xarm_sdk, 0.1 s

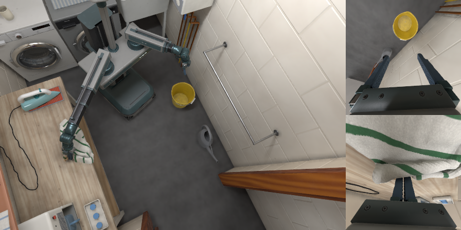R 387 -821 876, 23 -43 -87, 89 46 1, 3. L 485 366 852, 22 10 -97, -41 91 0, 80. Camera 889 -516 2547, -11 27 -96, 72 69 11
right.set_servo_cartesian([387.2, -821.5, 875.8, 179.5, 29.1, 116.9])
right.set_gripper_position(29)
left.set_servo_cartesian([484.9, 366.0, 852.2, -179.9, 14.1, -156.0])
left.set_gripper_position(850)

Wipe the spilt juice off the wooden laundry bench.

right.set_servo_cartesian([383.7, -820.9, 874.0, 180.0, 28.4, 116.9])
right.set_gripper_position(57)
left.set_servo_cartesian([485.0, 365.5, 852.6, -180.0, 14.0, -156.0])
